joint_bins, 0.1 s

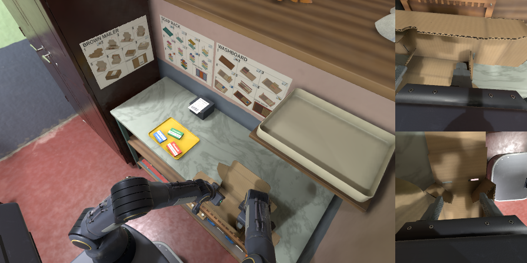R joints -1 42 8 90 -32 55 -63, 517 -169 873, 1 0 -100, -100 0 -1, 76. L joints -57 53 -38 104 16 12 15, 517 -15 874, 48 -10 -87, 5 99 -9, 0. Torso joints 484. Base. Camera 180 -199 1845, 44 41 -80, 69 -73 0

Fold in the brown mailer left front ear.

128 128 128 128 128 128 128 178 126 118 127 139 126 128 126 0 128 128 128 128
